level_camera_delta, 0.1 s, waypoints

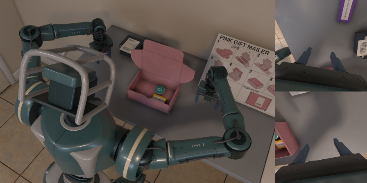R 317 973 668, 0 100 0, 89 0 -46, 82. L -185 972 962, 0 100 -1, 80 0 59, 64. Base. Camera 1964, 0 80 60, 100 0 0

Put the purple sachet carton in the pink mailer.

R499500501500500500500 L499501501500500500500 B512523478
